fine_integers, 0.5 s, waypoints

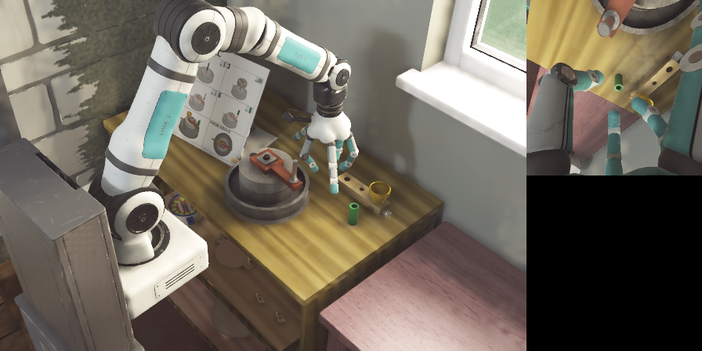R 571 -74 190, 0 -6 -100, 91 -41 2, 51, tips 0 -35 146, 113 -36 129, 19 27 147, -20 27 146, -113 -37 129. Base. Camera -381 -832 1199, 53 54 -66, 72 -70 0
57137,-7423,19001,25909,16835,-565,5148,0,-3456,14646,11255,-3638,12946,1929,2689,14673,-1989,2704,14641,-11270,-3676,12926,0,0,0

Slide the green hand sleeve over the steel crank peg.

61394,-13370,10401,23048,21300,8,5256,0,-3445,14635,11335,-3650,12906,1951,2739,14687,-2002,2739,14638,-11251,-3693,12947,-4,-2,0
